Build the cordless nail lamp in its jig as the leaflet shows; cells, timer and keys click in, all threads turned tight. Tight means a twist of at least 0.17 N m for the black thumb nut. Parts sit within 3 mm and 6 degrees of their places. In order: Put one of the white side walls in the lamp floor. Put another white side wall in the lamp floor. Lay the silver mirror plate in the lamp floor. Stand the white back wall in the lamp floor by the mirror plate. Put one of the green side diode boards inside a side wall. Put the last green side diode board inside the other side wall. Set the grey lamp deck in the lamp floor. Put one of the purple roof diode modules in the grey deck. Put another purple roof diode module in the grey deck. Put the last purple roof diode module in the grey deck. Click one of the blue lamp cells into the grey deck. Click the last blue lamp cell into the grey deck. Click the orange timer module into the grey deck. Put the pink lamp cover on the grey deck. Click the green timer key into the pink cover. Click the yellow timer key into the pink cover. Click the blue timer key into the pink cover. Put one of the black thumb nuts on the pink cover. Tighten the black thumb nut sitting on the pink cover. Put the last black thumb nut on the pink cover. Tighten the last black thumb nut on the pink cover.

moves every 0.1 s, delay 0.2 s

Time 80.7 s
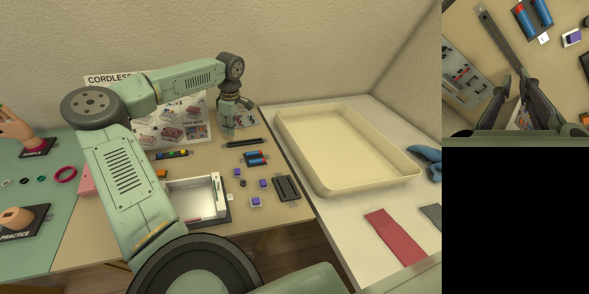C548 R512615383504600497470499405016e446552320

R514507559502472502500
R513508557502475502500
R511508549501480502500
R510508540501484502500
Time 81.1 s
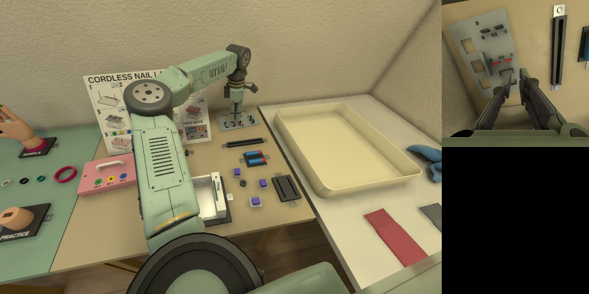C548 R518617407502600499510499401016e468556332

R506509525501490501500
R503509513
hold
R500503502501499500500
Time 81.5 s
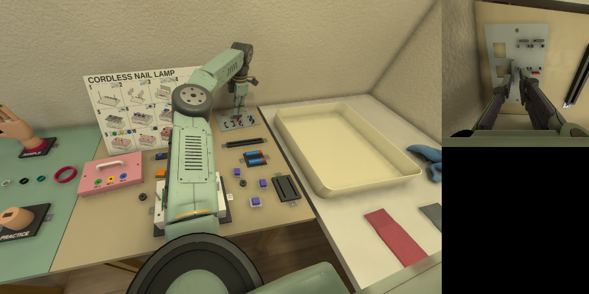C548 R522621418500600499526499403016e484561336

hold
hold
hold
R499506500
